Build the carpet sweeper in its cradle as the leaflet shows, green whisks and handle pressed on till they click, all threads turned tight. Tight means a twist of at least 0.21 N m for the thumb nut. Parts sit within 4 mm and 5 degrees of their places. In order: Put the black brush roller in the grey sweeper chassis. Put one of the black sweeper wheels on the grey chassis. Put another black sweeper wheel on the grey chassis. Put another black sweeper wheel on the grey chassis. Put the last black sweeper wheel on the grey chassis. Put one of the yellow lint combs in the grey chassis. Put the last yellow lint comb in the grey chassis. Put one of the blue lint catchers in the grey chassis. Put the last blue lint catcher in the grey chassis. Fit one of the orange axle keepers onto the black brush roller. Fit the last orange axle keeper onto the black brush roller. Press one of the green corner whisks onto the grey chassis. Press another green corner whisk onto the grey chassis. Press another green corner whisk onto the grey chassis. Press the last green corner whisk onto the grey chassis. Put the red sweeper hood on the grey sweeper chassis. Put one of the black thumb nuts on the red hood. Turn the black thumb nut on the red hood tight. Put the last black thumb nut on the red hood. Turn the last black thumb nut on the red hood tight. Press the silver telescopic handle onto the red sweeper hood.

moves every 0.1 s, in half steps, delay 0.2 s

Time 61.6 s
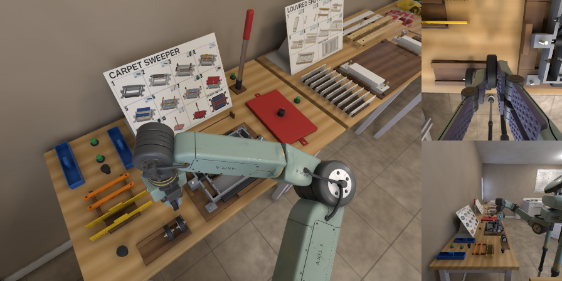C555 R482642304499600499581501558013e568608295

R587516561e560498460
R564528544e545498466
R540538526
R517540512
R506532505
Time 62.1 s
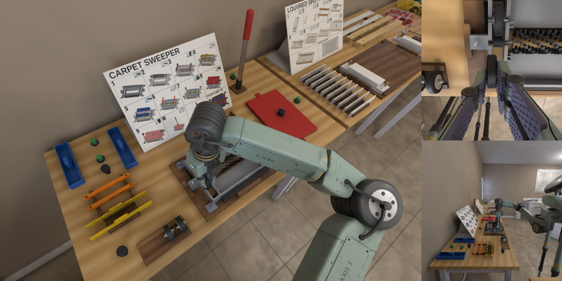C555 R501647318500600500582501558013e582609286

R500516500
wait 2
R500500500
hold
R500502500500502500500
hold
R500506500500502500500
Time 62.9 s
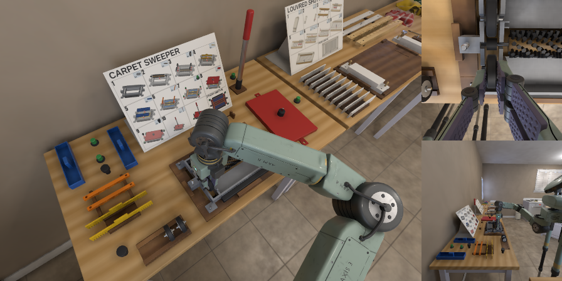C555 R502652318500600500582500558013e584611286

R500510500
R500512500
R500512500
R500512500
R500512500
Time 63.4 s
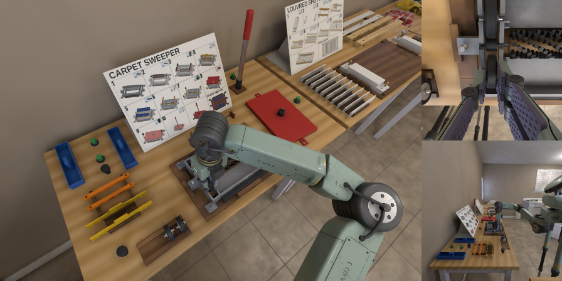C555 R501654318500600500582500557013e584612286

R500512500
R500512498
R498512500
R500510500
R500506500
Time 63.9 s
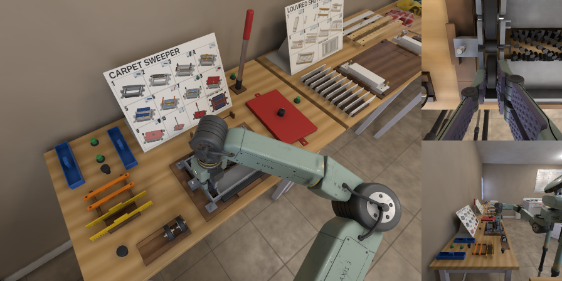C555 R501657318500600500582500557013e584614286

hold
R500502500
hold
R500502500500500500510
R500502500500500500509
R500500500
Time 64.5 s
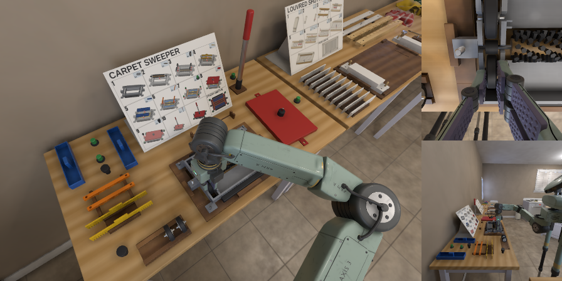C555 R501658318500600500582500557013e584614287

hold
hold
hold
hold
hold
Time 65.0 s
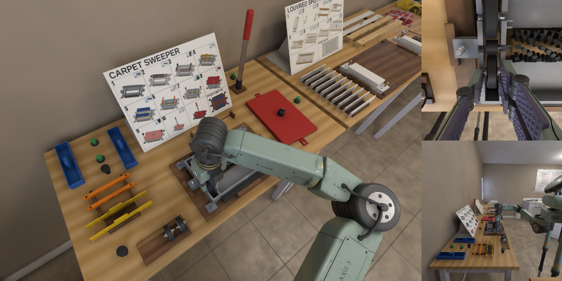C555 R501658318500600500582500557022e584614287

hold
hold
R498480498
R495460493
R475448469
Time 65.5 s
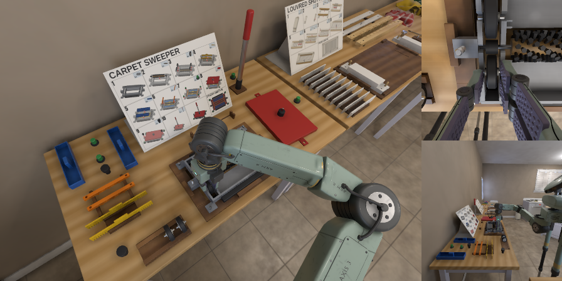C555 R501658318500600500582500557022e584613286

R453454443500500500503
R437468422
R428482411
R427496408
R430504413
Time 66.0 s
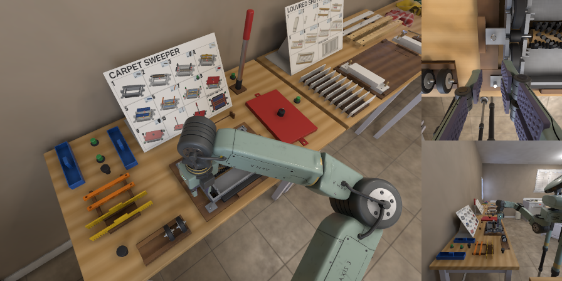C555 R491647306500600500582500557025e577604288

R437508424e445488525
R448510437e446514535
R462516454e459524532
R478518474
R491512489
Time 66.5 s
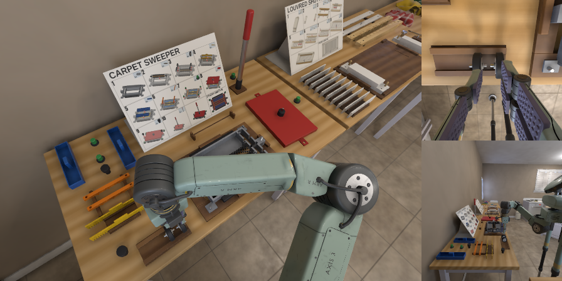C555 R476649286500600500582500557025e564602295

hold
hold
hold
R498514500500498500500
R498528500
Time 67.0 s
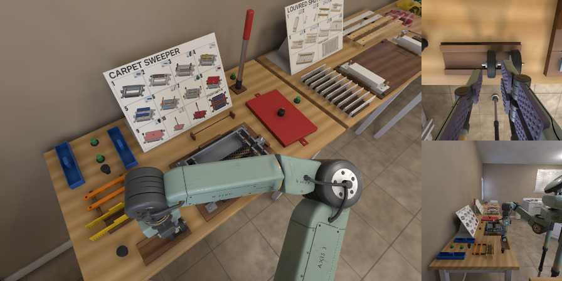C555 R474651284500600500582500557025e562603295

R498534500
R500530500
R500522500
R500516500
R500508500
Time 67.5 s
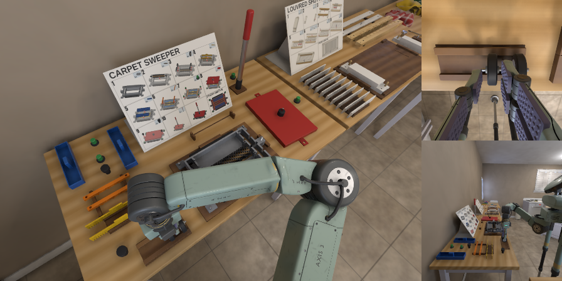C555 R473658284500600500582500558025e562606296

hold
hold
R500500500500500500484
hold
hold
hold
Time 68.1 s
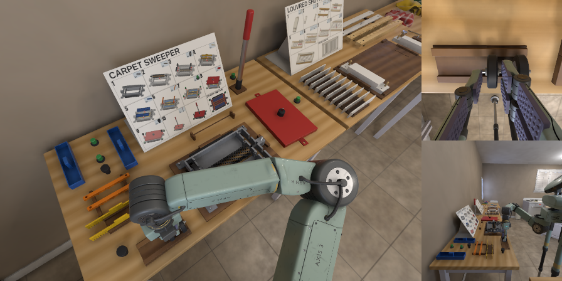C555 R473659284500600500582500557021e563606297

hold
hold
R500500500500500500495
hold
hold
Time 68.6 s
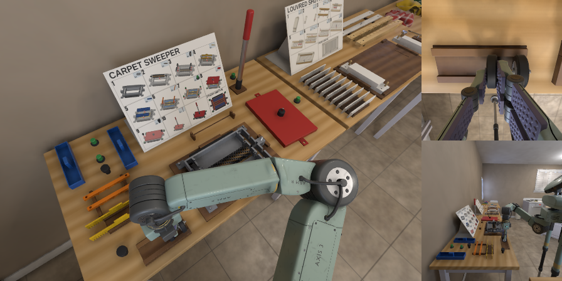C555 R473659284500600500582500558013e562606297

hold
hold
R500478500
R502452502
R505420513
R511408527
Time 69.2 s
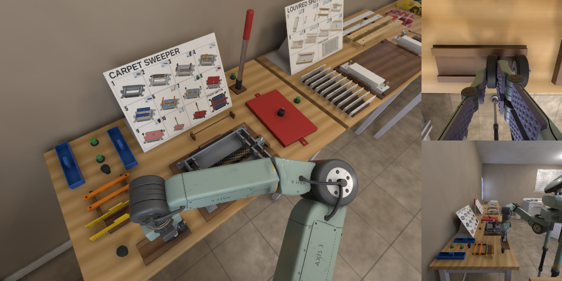C555 R473656284500600500582500558013e563604296

R524422559
R538454584
R557480600e539528494
R573494596e547534491
R586500591e556532483
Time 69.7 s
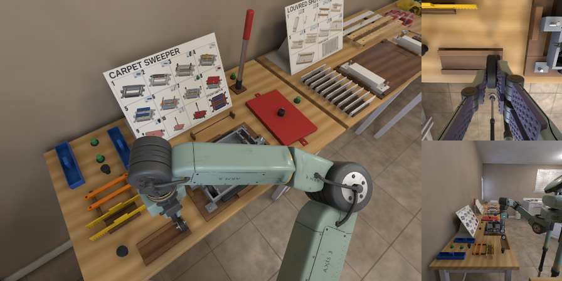C555 R479639297500600499582501558013e568603293

R592502583e562504464
R597502578e560498458
R599500572e552506463
R602502570e548496458
R602502570e540490460
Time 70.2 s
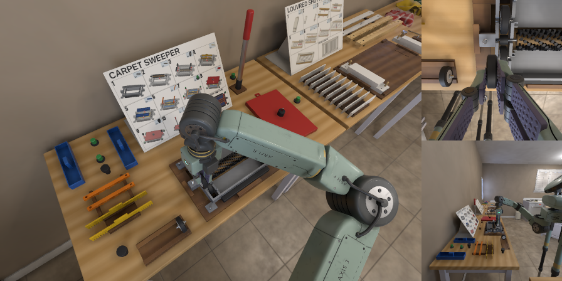C555 R502638319499600500582501558013e582607285

R602498570e531498471
R602500570
R600504570
R598510570e514492481
R592520563e510490485
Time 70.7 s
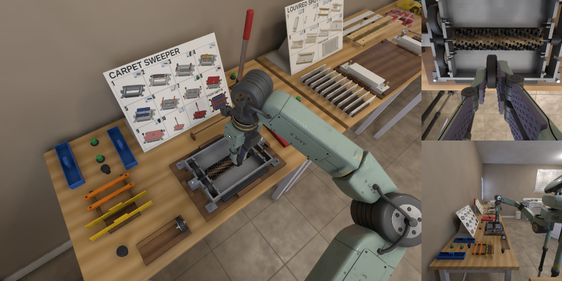C555 R528638337499600499582501558013e590608278

R581530556e509504493
R556544540
R528552521
R509546509
R502536502
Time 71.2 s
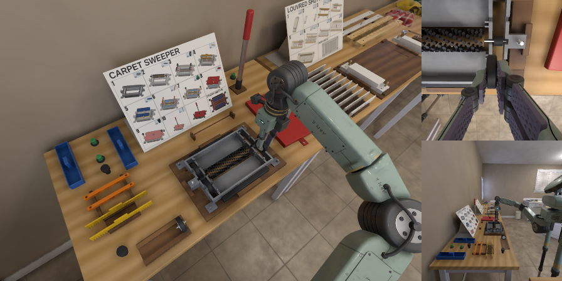C555 R547646351500600499582501557013e593610277

R498518500
hold
hold
hold
R500500500
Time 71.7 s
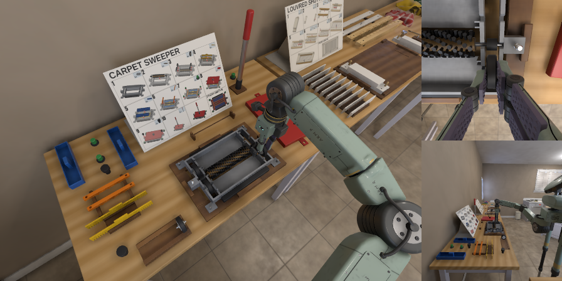C555 R548652351500600500582500558013e594612276

R500500500498500502500
R500504500498500504500
R500508500
R500512500
R500512500
R500512500
R502512500
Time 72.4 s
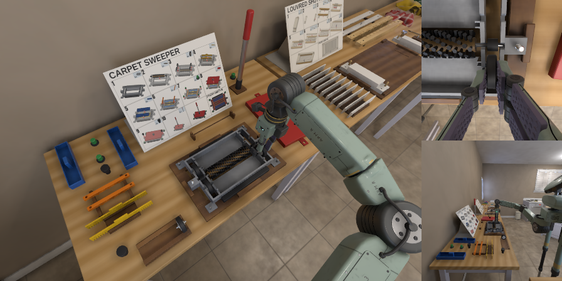C555 R548654351498600499582502558013e595614277

R500500500
hold
hold
R500500500
hold
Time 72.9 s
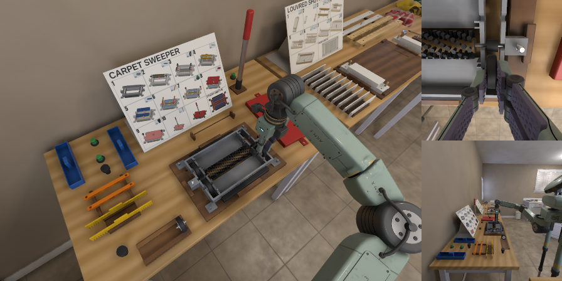C555 R548654351498600499582502557013e595614277

hold
R500496500
R500492500
hold
hold
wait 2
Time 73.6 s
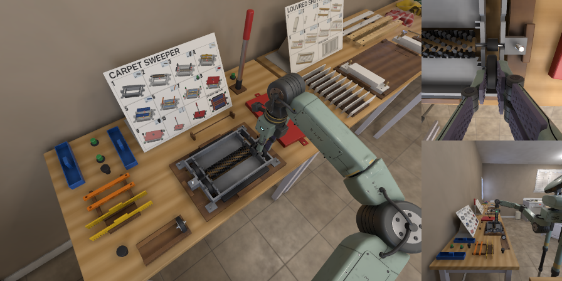C555 R548653351498600499582502557013e594613277

hold
R502502500500500498500
R502506500
R500508500
R500510500
R500510500
R500510500
R500510500
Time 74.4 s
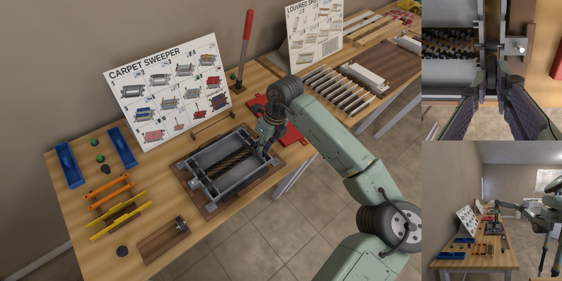C555 R548655351499600499582501557013e595614277

R500510500
R500510500
R500508500
R500508500
R500506500
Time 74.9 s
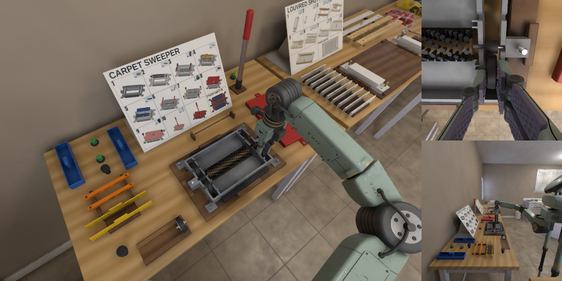C555 R548658351499600499582501558013e595615277

hold
hold
R500502500500500500510
R500500500500500500509
hold
hold
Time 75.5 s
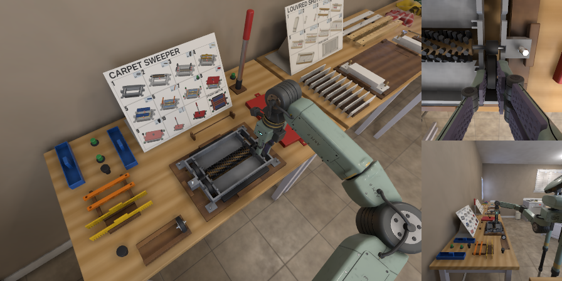C555 R548658351499600499582501558016e595616276

hold
hold
hold
hold
R500498500
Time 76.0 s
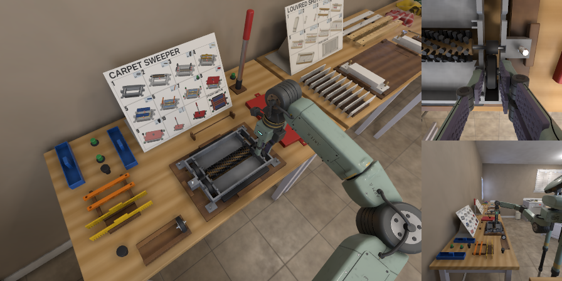C555 R548658351499600499582501558022e595615276

R500476498
R497452490
R484444456
R470452421
R449472401
